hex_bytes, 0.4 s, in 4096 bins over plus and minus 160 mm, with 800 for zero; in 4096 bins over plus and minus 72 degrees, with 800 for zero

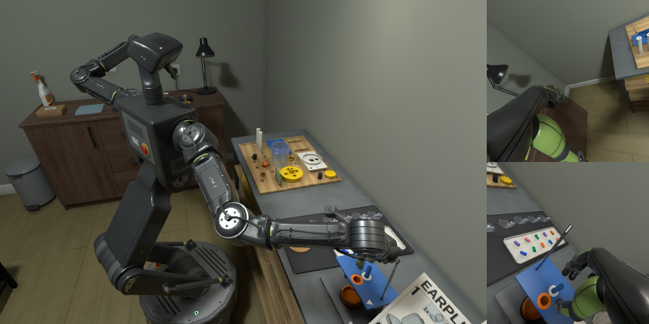R 310 625 474, -1 100 8, 81 -4 59, 39, tips 15 20 125, 24 74 126, 6 74 125, -10 40 66, -21 39 60. L -427 430 1475, 0 100 0, -73 0 -68, 96, tips 15 12 123, 21 -106 124, 4 -106 125, -13 -107 122, -28 -104 102. Base. Camera 815, -1 55 84, 100 3 0

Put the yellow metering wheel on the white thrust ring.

A135697558008008009728008008008008008008008008008008008008008008008008057FE800800800000800800800800800800800800800800800800800800800800800800
